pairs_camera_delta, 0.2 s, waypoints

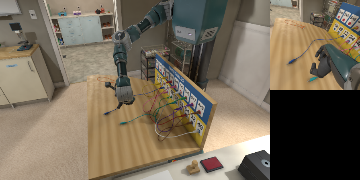R -81 89 938, -33 68 65, 42 -51 75, 12, tips 17 27 106, 17 66 108, 6 43 74, -10 40 66, -21 39 60. Base. Camera 689, -4 -84 -55

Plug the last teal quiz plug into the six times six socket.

position x=+5 y=+38 z=-14 rotation rx=+0.0 ry=-16.3 rz=-7.9 grip=+1 thumb thumb_x=+0 thumb_y=+0 thumb_z=+0 index index_x=-1 index_y=+0 index_z=+0 ring ring_x=+0 ring_y=+0 ring_z=+0 little little_x=+1 little_y=+0 little_z=-1 | base forward=+0 left=+0 turn_left=+0.0
